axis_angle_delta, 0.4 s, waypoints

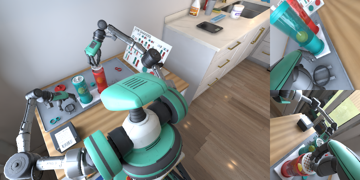R 568 -24 263, 8 2 -100, -27 96 0, 3, tips 15 38 124, 24 55 126, 6 57 125, -10 42 56, -22 41 51. L 570 235 51, 0 0 -100, -21 98 0, 80, tips 15 1 124, 24 -94 125, 6 -94 125, -10 -40 66, -21 -39 60. Base. Camera -116 193 786, 53 -39 -75, -61 -79 -2

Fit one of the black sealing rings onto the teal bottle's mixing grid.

right position: 0.1 -0.1 -1.7; rotation: -0.94 -0.34 -0.02 6.5; gripper: 0.0; thumb: 0.1 0.4 -0.1; index: -0.1 -0.3 -0.1; middle: 0.0 -0.2 0.0; ring: 0.0 -0.1 0.2; little: 0.1 -0.1 0.2
left position: 0.1 0.2 -2.6; gripper: 8.0; thumb: 0.0 -0.1 0.0; index: 0.0 0.0 0.0; middle: 0.0 0.0 0.0; ring: 0.0 0.0 0.0; little: 0.0 0.0 0.0
base: 0.0 0.0 0.0
